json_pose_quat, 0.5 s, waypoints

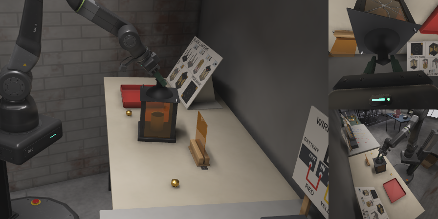R 520 302 237, 46 43 -78, -68 73 0, 41. Base. Camera 1028 -965 738, -33 85 -42, 92 39 8
{"arm": {"position": [0.520, 0.302, 0.237], "rotation": [0.309, -0.347, 0.877, 0.123], "gripper": 0.041}, "base": [0.000, 0.000, 0.000]}

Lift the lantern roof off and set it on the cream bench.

{"arm": {"position": [0.527, 0.269, 0.301], "rotation": [0.311, -0.348, 0.876, 0.121], "gripper": 0.031}}
